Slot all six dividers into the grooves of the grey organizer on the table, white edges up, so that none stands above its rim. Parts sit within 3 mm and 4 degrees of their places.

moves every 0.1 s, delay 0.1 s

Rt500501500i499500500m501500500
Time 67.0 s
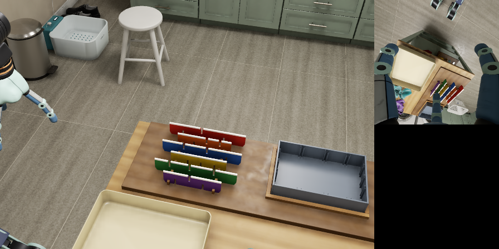C543 R400679445500600501530499595142t500418647i571541647m429541647e317640459

R500501500t500512500i490494500m510494500
R500502500
R500502500t500511500i491495500m509495500
Rt500507499i491495499m509495499
Rt500506500i491495500m509495500
Rt500505500i491495500m509495500
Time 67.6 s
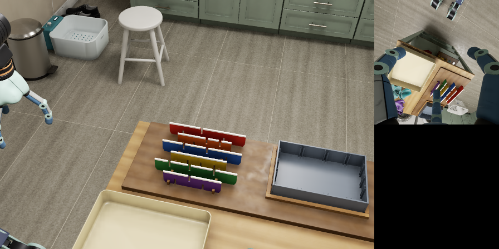C543 R400680445500600501530499595120t500432647i559534647m441534647e316640459

Rt500506500i490494500m510494500
Rt500507500i490494500m510494500
Rt500508500i490494500m510494500 B500501500
Rt500508500i490494500m510494500 B500503500
Rt500508500i490494500m510494500 B501505500
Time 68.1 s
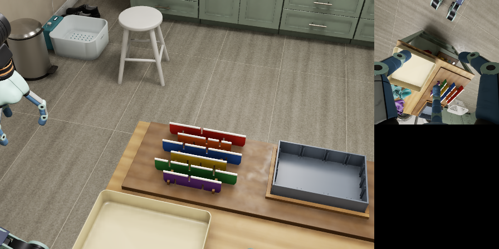C543 R400680445500600501530499595091t500442647i544526647m456526647e316640459

Rt500508500i490494500m510494500 B502508500
Rt500508500i489494500m511494500 B502510500
Rt500511500i489494500m511494500 B502512500
Rt500512500i489494500m511494500 B502514500
Rt500512500i489494500m511494500 B503517500
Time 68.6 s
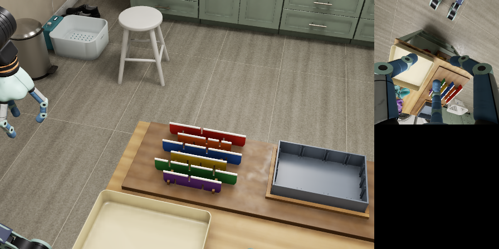C543 R402680449500600501530499595060t500454647i530517647m470517647e319640463

Rt500512500i495497500m505497500 B503519500
Rt500513500i495497500m505497500 B504521500
Rt500513500 B504522500
Rt500503499i494496498m506496498 B504524500
Rt500509496i484491493m516491493 B504526500
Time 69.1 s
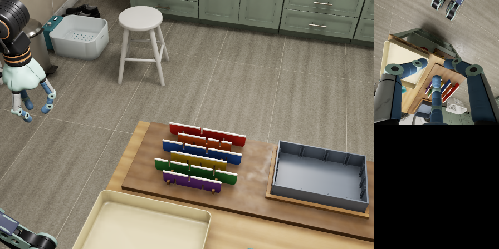C543 R407680458500600501530499595032t500474647i520512647m480512647e323640473

Rt500504499i495497498m505497498 B505528500
Rt500512497i490494495m510494495 B505530500
Rt500498502i508505503m492505503 B505531500
Rt500498502 B506532500
Ri509505504m491505504 B506534500
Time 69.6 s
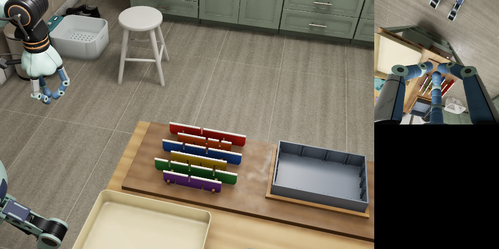C543 R414680472500600501530499595009t500484644i509505643m491505643e330640487

B506536500
B506536500
B506537500
B507538500
B507539500
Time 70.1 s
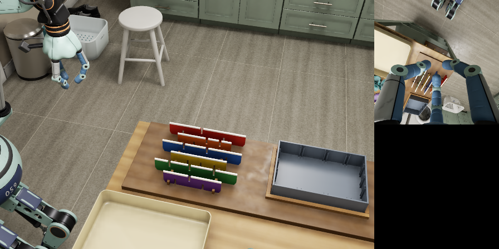C543 R422680490500600501530499595025t500479647i518510647m482510647e339640504

B507539500
B507540500
B507540500
B507540499
B507541499
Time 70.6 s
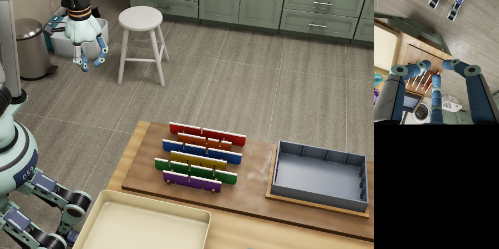C543 R432680509500600501530499595025t500479647i518510647m482510647e349640523

B507541500
B507541500
B507540500
B507540500
B506539500
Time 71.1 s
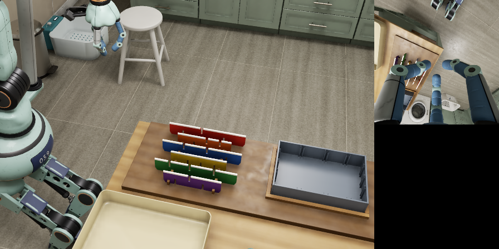C543 R443680529500600501530499595025t500479647i518510647m482510647e359640543

B506538500
B506537500
B506536500
B506536500
B506535500
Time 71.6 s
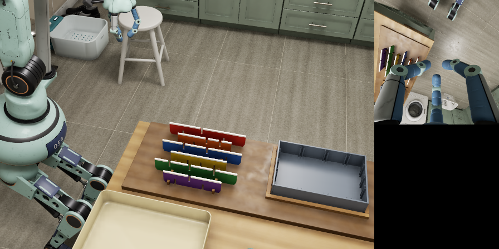C543 R452680547500600501530499595025t500479647i518510647m482510647e369640562

B506533500
B506531500
B505530500
B505529500
B505527500
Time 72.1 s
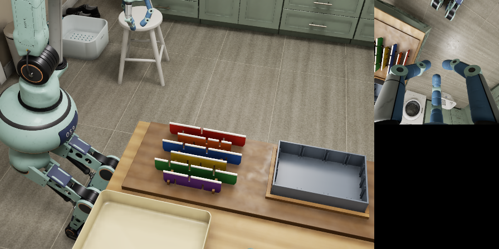C543 R460680563500600501530499595025t500479647i518510647m482510647e377640578

B504525500
B504523500
B504521500
B503519500
B503517500
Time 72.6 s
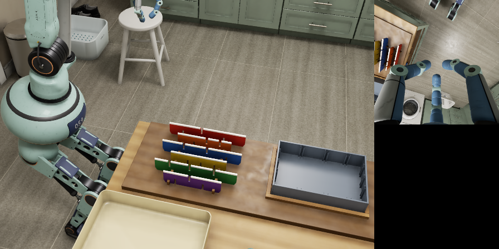C543 R466680576500600501530500595025t500479647i518510647m482510647e383640590

B502515500
B502513500
B502511500
B502508500
B501506500
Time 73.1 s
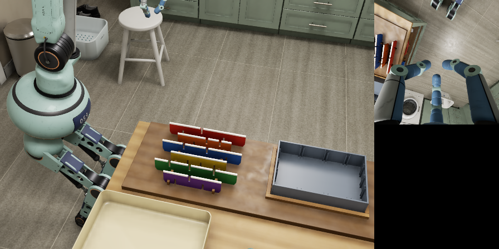C543 R470680583500600501530500595025t500479647i518510647m482510647e387640597

B500504500
hold
B501501499
B502502496
B503505493
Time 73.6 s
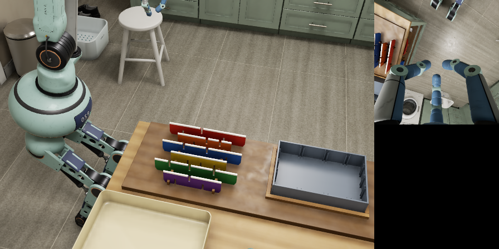C543 R471679584500600501530499595025t500479647i518510647m482510647e388640599

B504508491
B505510488
B507511486
B508513483
B509515481
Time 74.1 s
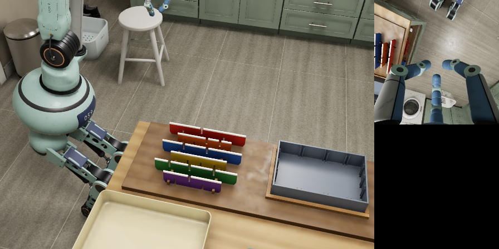C543 R473680584500600501534499594025t500479647i518510647m482510647e391640602

B510517478
B511519476
B512521473
B514523471
B515524469
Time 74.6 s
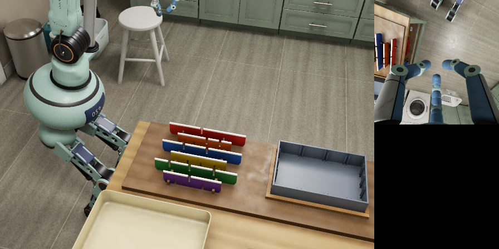C543 R480680584500600501542499591025t500479647i518510647m482510647e400640609

B516525467
B516527465
B517529463
B518530460
B519531459
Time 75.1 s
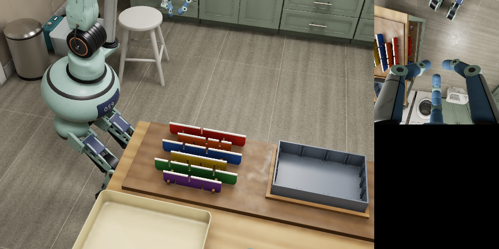C543 R490679582500600501553499585025t500479647i518510647m482510647e413640617

B521533457
B521534457
B521534456
B522536453
B523536452
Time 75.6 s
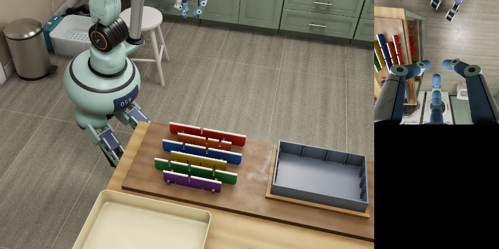C543 R502680579500600501566499575025t500479647i518510647m482510647e432640626

B524537451
B524538450
B524539450
B524539450
B524539449
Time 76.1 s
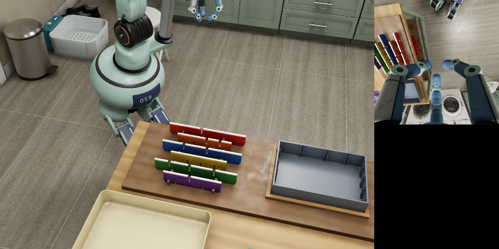C543 R515680572500600501579499561025t500479647i518510647m482510647e455640631

B525539448
B525539448
B525539449
B525540448
B525540449
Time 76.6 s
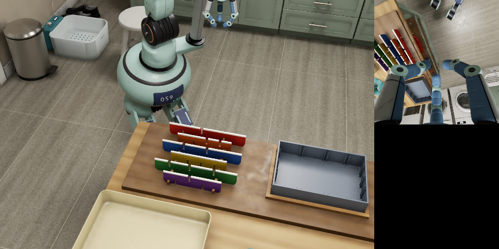C543 R527680563501600501589499545025t500479647i518510647m482510647e480640632

B525539449
B524538449
B524538450
B523538451
B523537452
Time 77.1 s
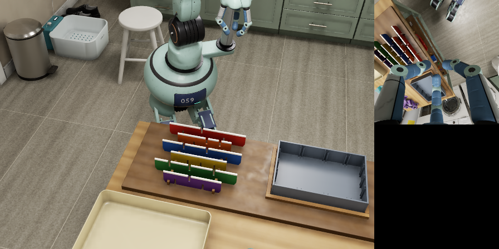C543 R537680551501600501596499527025t500479647i518510647m482510647e504640629

B523537452
B522535454
B521535455
B521533457
B520532458
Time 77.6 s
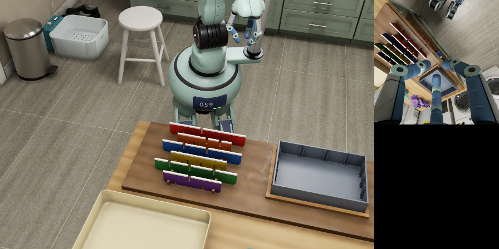C543 R545680539501600500600499509025t500479647i518510647m482510647e525640622

B519531459
B518530461
B517528464
B516527465
B516526467
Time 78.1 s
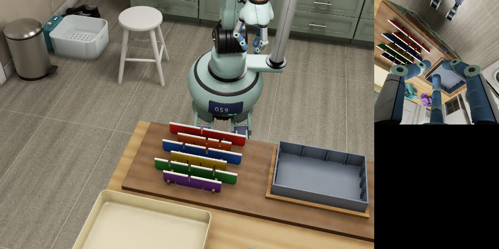C543 R549680528501600500600499494025t500479647i518510647m482510647e542640613

B515524469
B513522471
B512520474
B511518477
B510517479
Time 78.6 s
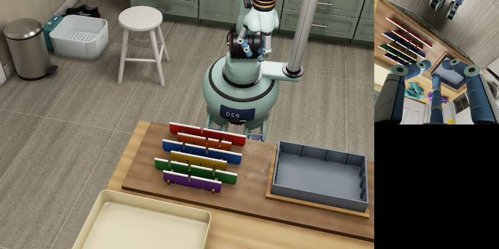C543 R551680520501600500599499483025t500479647i518510647m482510647e554640604

B508515481
B507513484
B506510486
B505508489
B504507491
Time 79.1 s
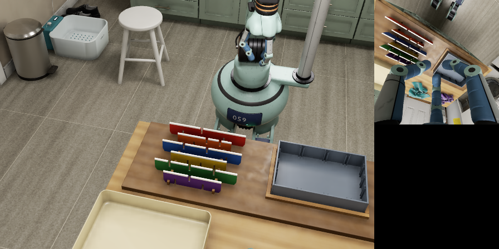C543 R552680514501600500597499476025t500479647i518510647m482510647e560640598

B503505494
hold
B500501499
hold
hold
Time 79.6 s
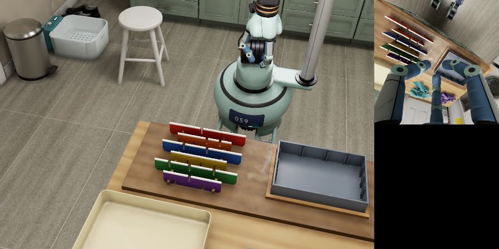C543 R552680513501600500597499474025t500479647i518510647m482510647e562640597

hold
hold
hold
hold
R498500498500502500500
R494501495500505500500
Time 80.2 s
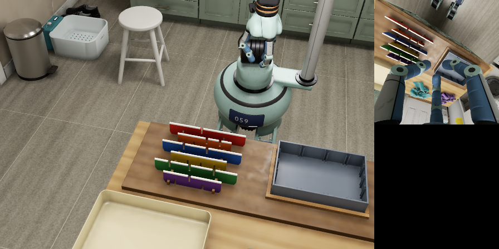C543 R552680513501600500597499474025t500479647i518510647m482510647e562640597

R485505488500513501500
R476510480500522501500
R467520472500531500500
R461530467500537500500
R458540465499539501500
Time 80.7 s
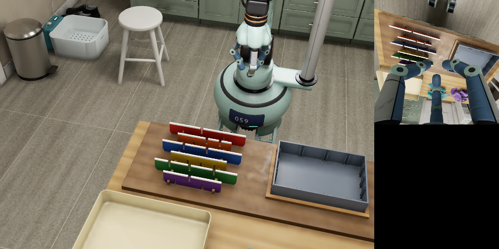C543 R542684504500600500583500445026t500479647i518510647m482510647e561642587

R458548464499540501500
R458552464499540500500
R457553464499539500500
R458552465499538501500
R461547468499536501500
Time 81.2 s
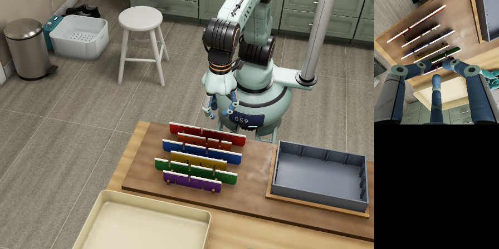C543 R519710485501600501525500403026t500479647i518510647m482510647e551650566

R469538474499529501500
R478529481499521501500
R488517489499512501500
R496509496500505500500
R500503499
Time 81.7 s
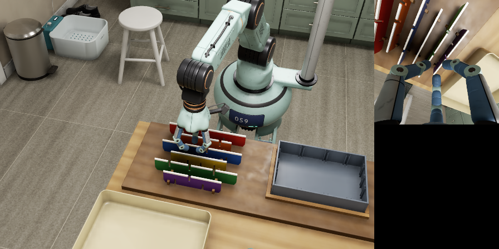C543 R504728473500600500478500403026t500479647i518510647m482510647e542662552

hold
hold
hold
R501502500t500498500i501501500m499501500
R502506500
R503515500499501501500
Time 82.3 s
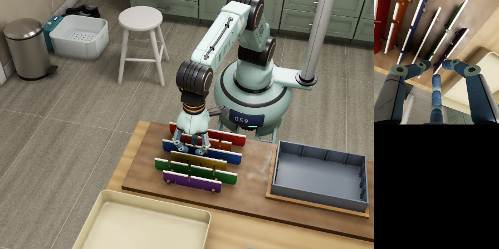C543 R504729473500600500477500403026t500479647i518510647m482510647e542662551

R504525501
R504534501
R503539500
R501536500
R500529501
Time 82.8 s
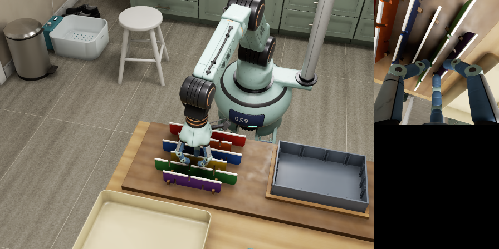C543 R506744473499600500476500403028t500477647i519511647m481511647e543662551

R501518503
R501509503
R501503502
hold
hold
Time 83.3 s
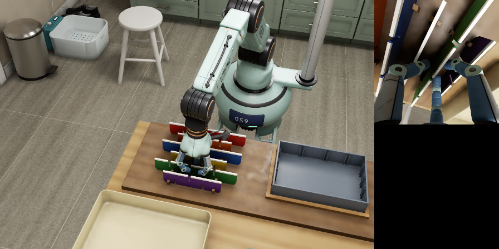C543 R507753474499600500476499403028t500477647i519511647m481511647e542663550

Rt500509500i493496501m507496501
Rt500511500
Rt500512500i492495500m508495500
Rt500510499
hold
Rt500508498i497498499m503498499
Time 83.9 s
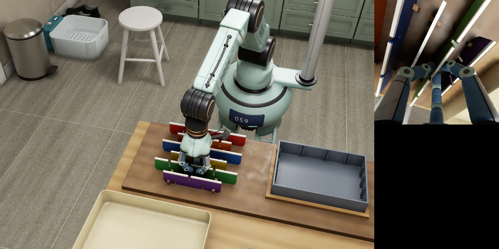C543 R507753474499600500476499403010t500489647i512507647m488507647e542663550

Rt500510496i496496498m504497498
Rt500512494i494494497m505495497
Rt500513492i493492495m506493496
Rt500513491i493490494m506491495
Rt500513490i492488493m507488494
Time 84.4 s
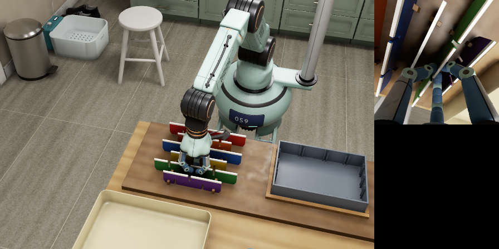C543 R507753474499600500476499403007t500493647i511508648m489508647e542663550

hold
hold
R500496500
R500491500
R500480501
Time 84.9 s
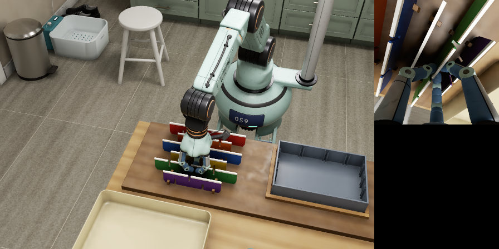C543 R507752474499600500476499403006t500492645i510507646m489507647e542663550

R501469500
R507464500
R515465498500499500500
R526476496500492500500
R535488494501484500500
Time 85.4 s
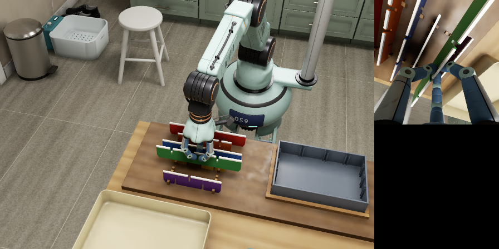C543 R510737474499600499476499403006t500492645i510507646m490507647e545660553

R541495493501472500500
R543499493500462500500
R544500494500456499500
R544500494501452499500
R545500492500450500500
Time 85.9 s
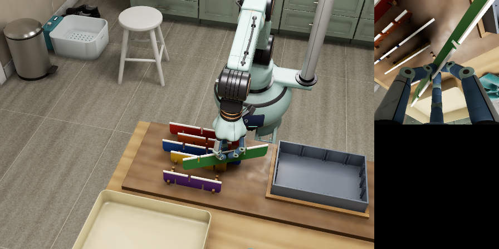C543 R531734471500600499532499405006t500492645i510507646m489507647e553657555

R544500492500451500500
R544499493500452500500
R544500493501451499500
R544500493501450499500
R544500493500451500500
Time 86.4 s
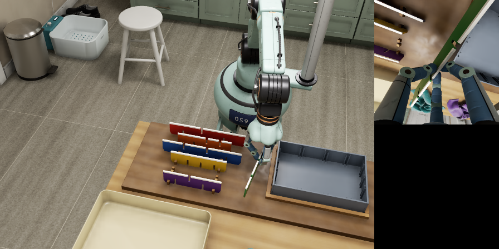C543 R556734467500600500595500469006t500492645i510507646m489507647e560657554

R544500494500452500500
R544500493500451499500
R544500492500451499500
R544501493500451500500
R542502494500454500500
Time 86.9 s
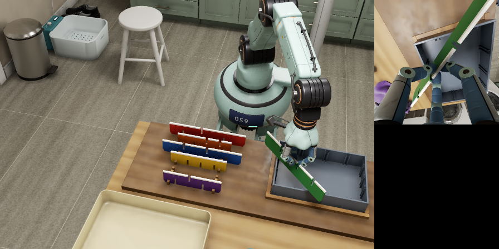C543 R580734464501600500582499557006t500492645i510507646m489507647e568660550

R539505494500457500500
R529508495500467499500
R519508497500478499500
R509506498500489500500
R503503499
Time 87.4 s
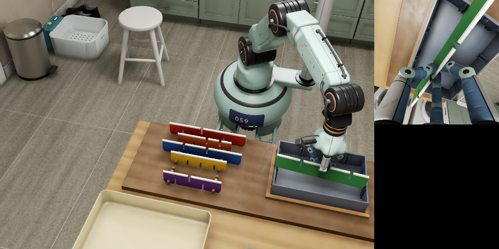C543 R598737461500600501528499596006t500492645i510507646m489507647e575664545

R500501500
hold
hold
R500501501501500499500
R501502503502500497500
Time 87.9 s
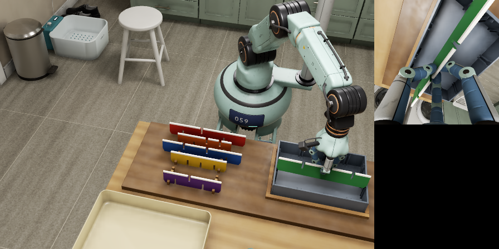C543 R599738461500600501525499597006t500492645i510507646m489507647e576665545

R501502504503499496500
R501503503503499497500
R501504502502500499500
R501505501
R500506500
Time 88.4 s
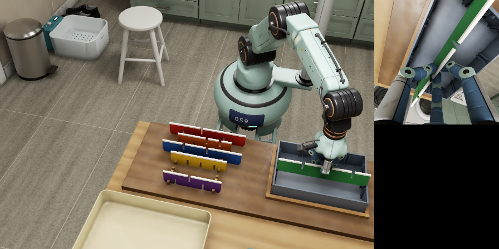C543 R599739463504600505524494597006t500492645i510507646m489507647e575665544

R500506500
R500506500
R500505500
R500505500
R500506500
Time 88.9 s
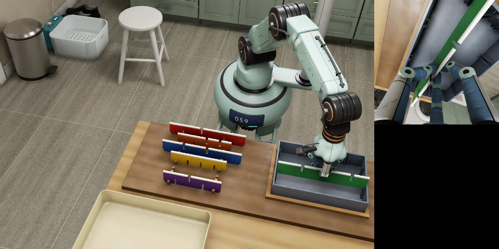C543 R599743463504600505524494597006t500492645i510507646m489507647e575666543

R500506500
R500505500
R500505500
R500505500
R500505500
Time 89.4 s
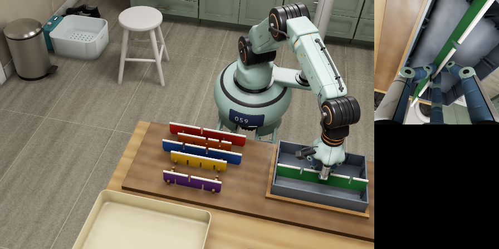C543 R599746463504600505524494597006t500492645i510507646m489507647e575666543

R500506500
R500506500
R500505500
R500505500
R500506500
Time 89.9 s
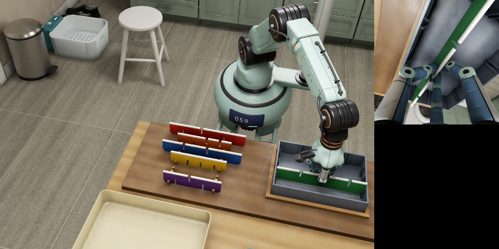C543 R599749463504600505524494597006t500492645i510507646m489507647e575667542

R500506500
R500505500
R500503500
hold
hold
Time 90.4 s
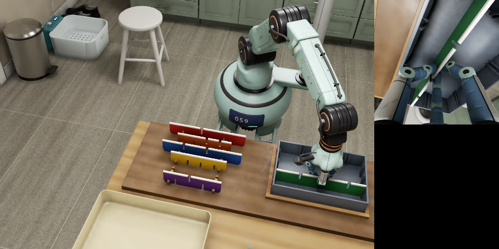C543 R599751463504600505524494597006t500492645i510507646m489507647e575667542

R500501500t500502500i500499500m500499500
R500502501t500501500
R500501502t500499500i501500500m499500500
R501499502t500498499i502501500m498501500
R501496501t500496499i504502500m496502500
R500492501t500494500i505502500m495502500
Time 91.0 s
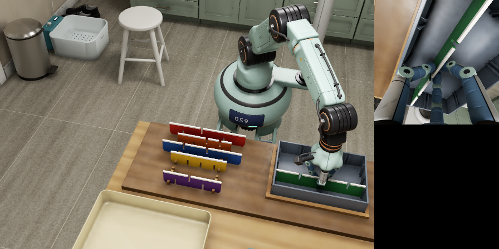C543 R599752463504600505524494597011t500488646i512508647m488508647e575667542

R500482501t500494500i503501500m497501500
R499474501500502500500
R494474503498507502500
R488479506497514503500
R479487511497524503500t500500501
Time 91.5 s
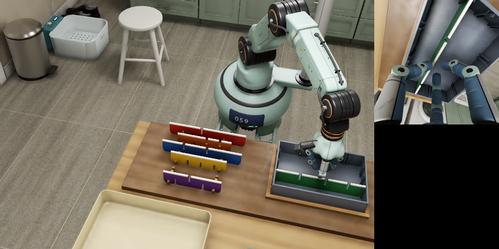C543 R598741464503600503531497595020t500482646i515509647m485509647e575664545

R471495515498533503500
R465499518500539501500
R464500519500542500500
R463500519500543500500
R463500519500543500500
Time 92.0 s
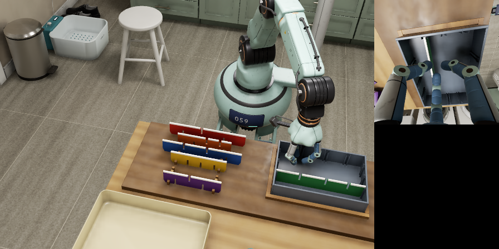C543 R581738473501600500584500555020t500482647i515509647m485509647e568655556

R463500518501542500500
R463500519501543500500
R463501519500543501500
R463500518500542501500
R463500518500542500500
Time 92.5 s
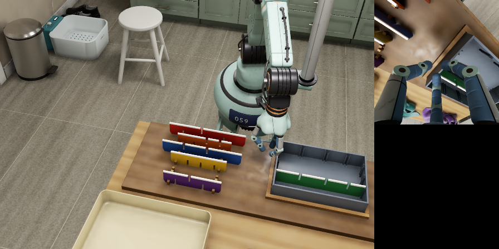C543 R560739483500600499597499477020t500482647i515509647m485509647e562649566

R463500519500543500500
R463500519501543500500
R464500519501542500500
R463500518500543501500
R463501518500543501500
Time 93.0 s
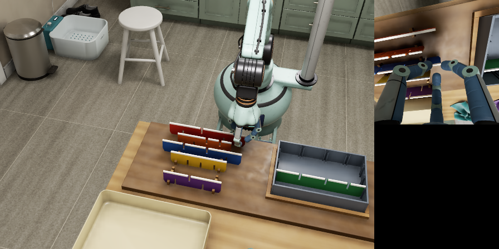C543 R540739492501600500551499414020t500482647i515509647m485509647e558646573

R464504518500542500500
R466507517500540500500
R472509514501532501500
R480510511501523501500
R489508506500514500500
